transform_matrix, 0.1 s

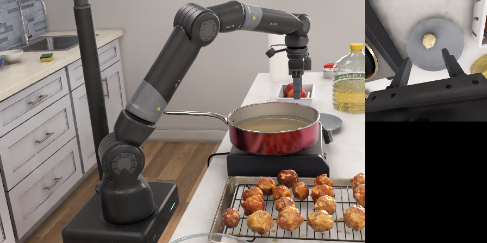R 507 450 133, 1 0 -100, 0 100 0, 66. Camera 641 -1303 670, -28 90 -33, 96 26 -9
matrix: -1.000 0.002 0.008 0.507 0.002 1.000 -0.003 0.450 -0.008 -0.003 -1.000 0.133; gripper: 0.066

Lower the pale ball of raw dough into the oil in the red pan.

matrix: -1.000 0.001 0.010 0.508 0.001 1.000 0.001 0.456 -0.010 0.001 -1.000 0.105
